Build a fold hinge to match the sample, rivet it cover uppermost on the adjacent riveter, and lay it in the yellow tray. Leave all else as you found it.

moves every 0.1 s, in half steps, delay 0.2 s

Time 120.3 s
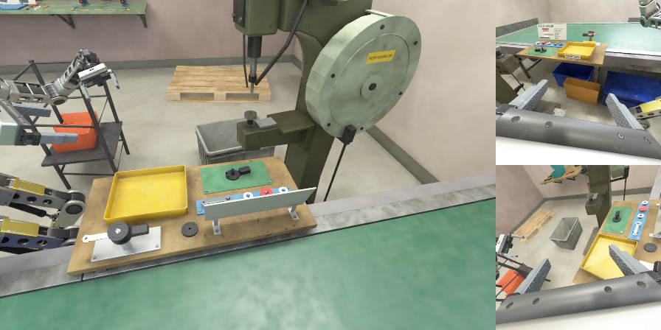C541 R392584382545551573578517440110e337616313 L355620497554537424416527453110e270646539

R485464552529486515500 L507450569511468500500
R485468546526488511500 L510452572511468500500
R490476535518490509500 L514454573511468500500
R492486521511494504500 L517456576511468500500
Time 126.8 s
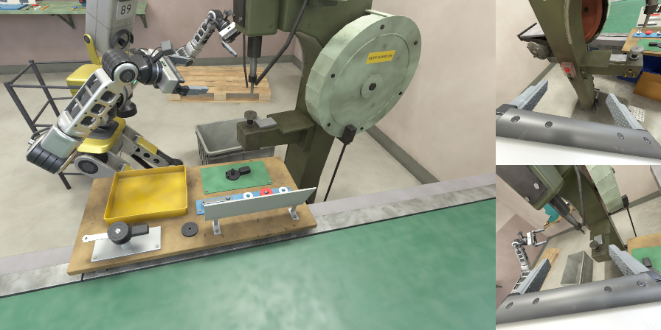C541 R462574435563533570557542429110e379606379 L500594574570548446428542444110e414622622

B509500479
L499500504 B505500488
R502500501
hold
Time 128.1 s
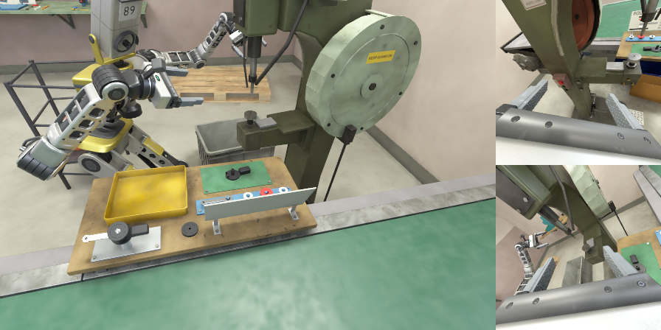C541 R463579424568528568551549429090e372610378 L509594562565548441424542451110e431622615

R546566461535496502487
R547566464535496502500
R549564465536496500487
R551564465536496500500
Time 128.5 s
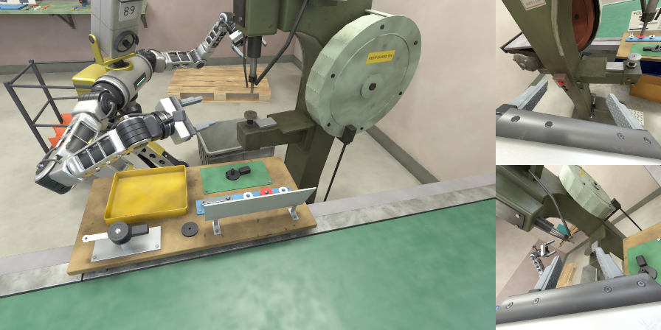C541 R473593416565509575552567447064e375624379 L509594562565548441424542451110e431622615

R550564469531496503500
R539552480508500507500
R526540488484506513500
R519532488471508515500
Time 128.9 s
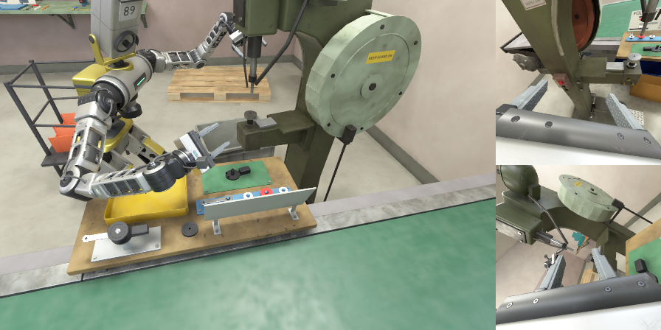C541 R484607408563492577552578466051e383636383 L509594562565548441424542451110e431622615

R517532487469508516500
R517532487468506518500
R517532489468506518500
R519532490468508518500
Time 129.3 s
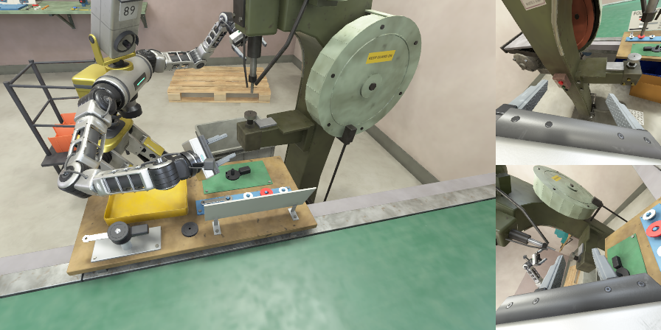C541 R488615406566515573541574448051e385631381 L509594562565548441424542451110e431622615

R519532488466508517500
R517530487467506516500
R517530489469506516500
R517530489469506516500
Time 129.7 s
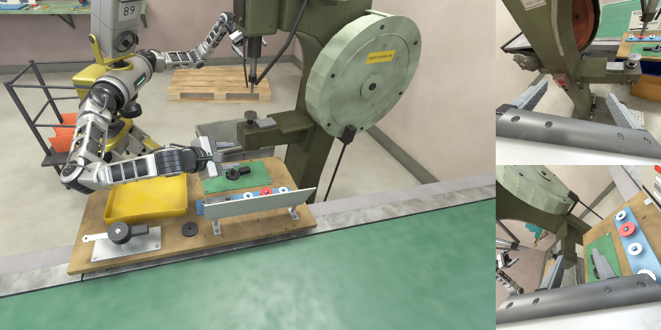C541 R493622403566541563529563428051e390626381 L509594562565548441424542451110e431622615

R517530489469506516497
R517530487469508516500
R517530487469508516500
R516528487468506518500
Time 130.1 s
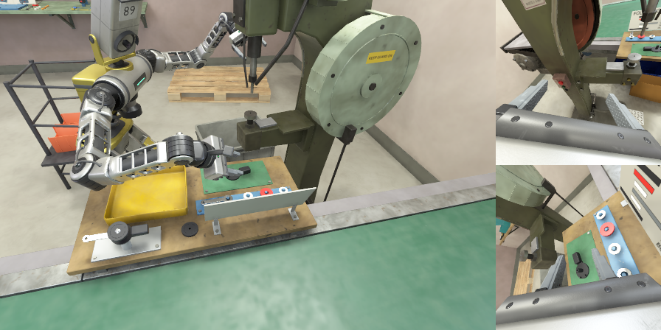C541 R496628401562562547518547414048e396624383 L509594562565548441424542451110e431622615

R515528488468506518500
R517528489467506516500
R517528487467506516500
R516526487469506516500
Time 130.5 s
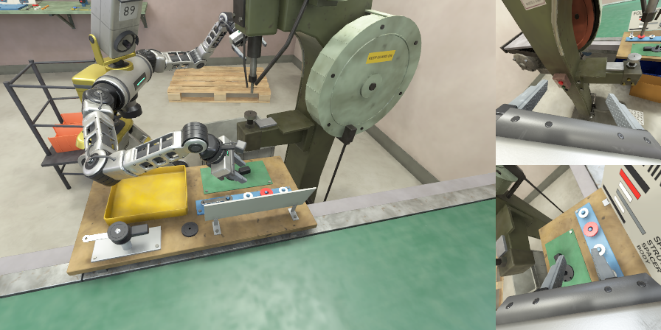C541 R500635398555579527508527404048e404622385 L509594562565548441424542451110e431622615

R513524488473506516500
R510518491479506511500
R508512496485504507500
R503504497
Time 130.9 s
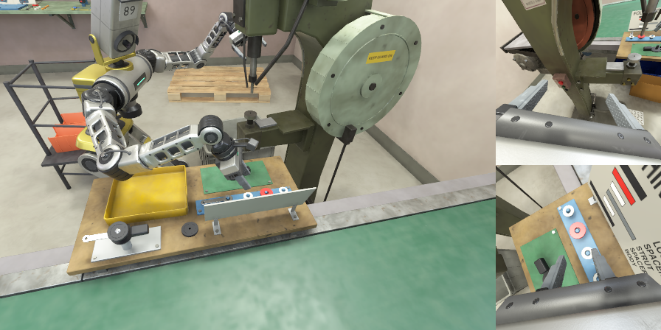C541 R503640395545589506502505400048e411620389 L509594562565548441424542451110e431622615

R501502498497500501500
hold
hold
hold
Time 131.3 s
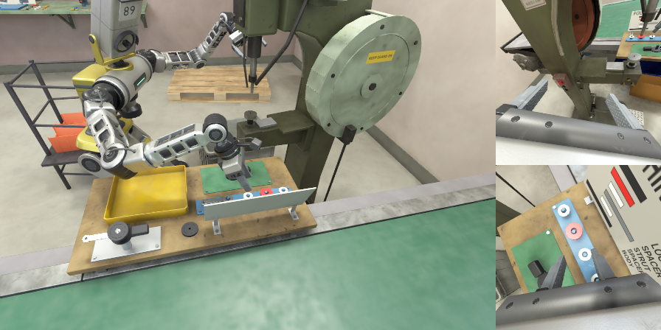C541 R504641394543590500501500400048e414620391 L509594562565548441424542451110e431622615

R501514496
R503530492501502498500
R502540490
R502538490500502500500
R502532490500502500500
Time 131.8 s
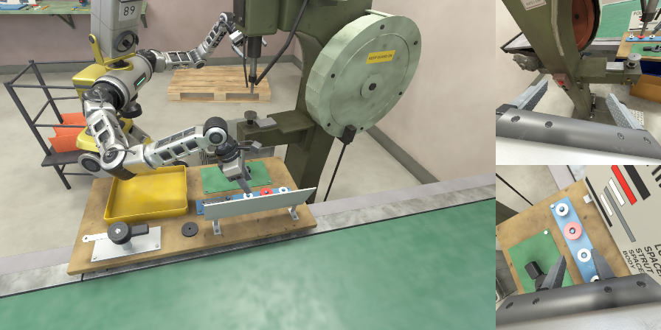C541 R504645394544590500500500400048e413621390 L509594562565548441424542451110e431622615

R501526492500502500500
R501516496
R501508498
hold
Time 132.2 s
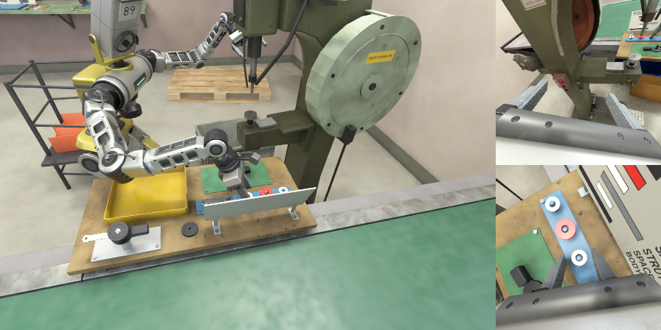C541 R504652392544590500499500400048e411624390 L509594562565548441424542451110e431622615

hold
R500500500500500500475
hold
hold
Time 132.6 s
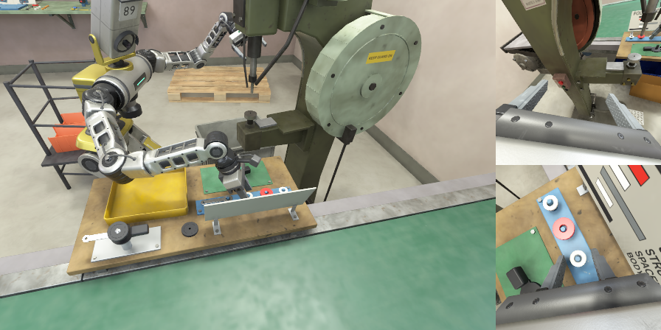C541 R504653391544590500499500400048e411624390 L509594562565548441424542451110e431622615

hold
hold
R500500500500500500492
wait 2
R500486500
R497472501
R492466516500494500500
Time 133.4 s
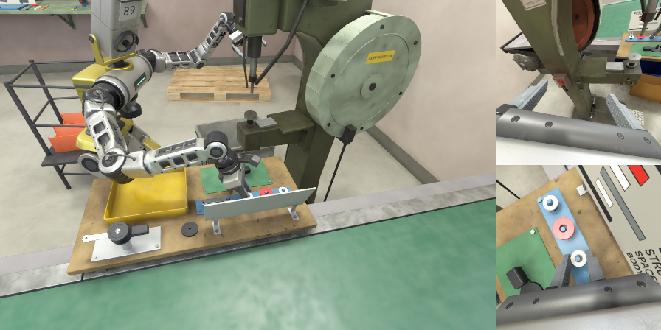C541 R504653391544590499499500400028e411624390 L509594562565548441424542451110e431622615

R483470534500488500500
R470484559500484500500
R460496581502482501500
R456504591501482503500
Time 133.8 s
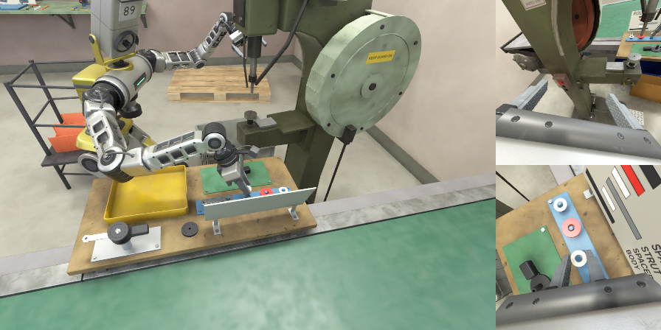C541 R502647395544590501503500400028e411622389 L509594562565548441424542451110e431622615

R458504585499484502500
R467504567500486500500
R477502545502490501500
R489504524
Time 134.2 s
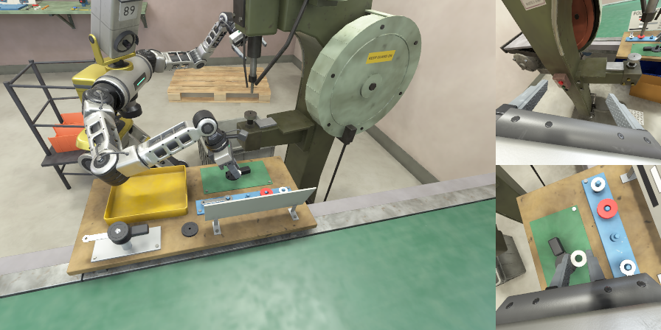C541 R494646413543590507516500401028e407623387 L509594562565548441424542451110e431622615

R497506508
hold
R501502498
R500502500
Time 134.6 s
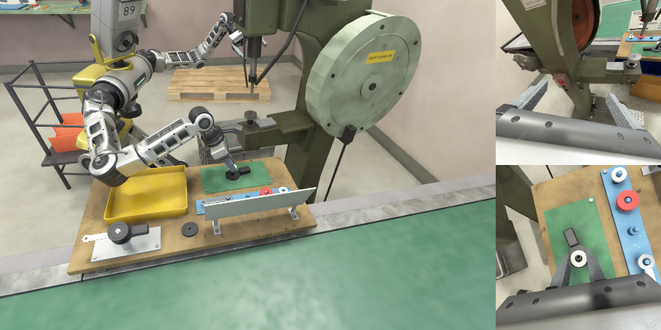C541 R490647420542590509520500402028e406624387 L509594562565548441424542451110e431622615

hold
hold
hold
R501506503
R503514503498498499500
